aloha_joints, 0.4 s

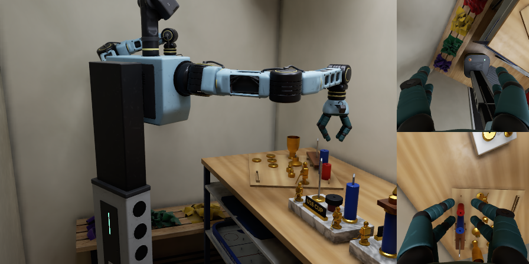R joints 80 83 -76 83 -92 93 51, 437 -531 203, 0 0 -100, -63 78 0, 28, tips 19 -22 131, 19 22 131, -19 22 131, -19 -22 131. L joints 117 66 -90 122 -67 105 -32, 369 241 343, 0 0 -100, 0 -100 0, 112, tips 19 66 131, 19 -66 131, -19 -66 131, -19 66 131. Torso joints 785. Base. Camera -836 -1069 534, 71 67 -23, 68 -73 -1
[2.042, 1.157, -1.572, 2.123, -1.175, 1.831, -0.551, 1.00, 0.019, 0.066, 0.131, 0.019, -0.066, 0.131, -0.019, -0.066, 0.131, -0.019, 0.066, 0.131, 1.391, 1.444, -1.332, 1.454, -1.601, 1.630, 0.897, 0.25, 0.019, -0.022, 0.131, 0.019, 0.022, 0.131, -0.019, 0.022, 0.131, -0.019, -0.022, 0.131, 0.785, 0.000, 0.000, 0.000]

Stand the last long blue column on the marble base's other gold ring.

[2.043, 1.158, -1.571, 2.125, -1.174, 1.832, -0.550, 1.00, 0.019, 0.066, 0.131, 0.019, -0.066, 0.131, -0.019, -0.066, 0.131, -0.019, 0.066, 0.131, 1.399, 1.048, -1.401, 1.140, -1.660, 1.549, 0.791, 0.25, 0.019, -0.021, 0.131, 0.019, 0.022, 0.131, -0.019, 0.022, 0.131, -0.019, -0.022, 0.131, 0.785, 0.000, 0.000, 0.000]
